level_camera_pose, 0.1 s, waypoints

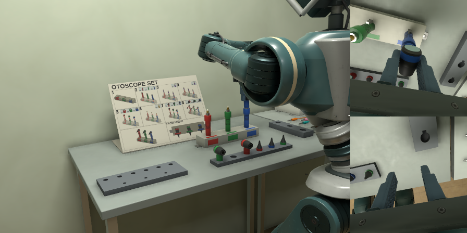R 506 295 1282, 1 100 0, 89 -1 45, 40. L 297 273 1358, 1 100 1, 89 -1 46, 27. Base. Camera 1248, -1 24 97, 100 5 0
R626574571501600500589499545040 L574568589501600501589499546027 B500500500

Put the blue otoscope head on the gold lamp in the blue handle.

R626574571501600500590499544040 L574570589500600501589500545039
